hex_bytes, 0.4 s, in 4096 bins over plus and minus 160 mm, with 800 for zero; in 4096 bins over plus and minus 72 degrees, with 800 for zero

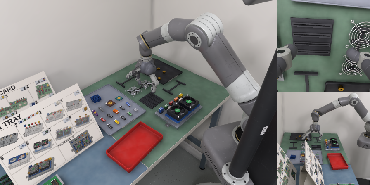R 21 777 1026, -1 100 1, -70 -2 71, 86, tips 0 -58 176, 30 124 157, 0 51 178, -30 125 157. Base. Camera 885, -2 63 78, 100 3 0

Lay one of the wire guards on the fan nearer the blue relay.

80DB0A9268087FF8007398008008008008008008008048008007F0803800800800
